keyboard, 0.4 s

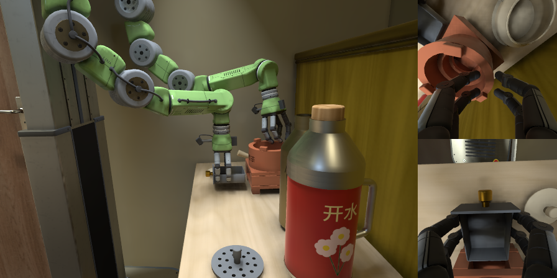R 35 337 840, 0 100 0, 1 0 100, 76, tips 18 -48 147, 18 44 147, -18 44 147, -18 -48 147. L 247 227 881, 18 96 -21, 75 0 66, 25, tips 18 20 146, 18 -21 147, -18 -21 147, -18 21 146. Base. Camera 389, -1 24 97, 100 4 0

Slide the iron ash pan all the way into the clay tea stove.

R> x14 L> f19 x13 thumb 0 -3 0 index 0 6 0 middle 0 6 0 ring 0 -6 0
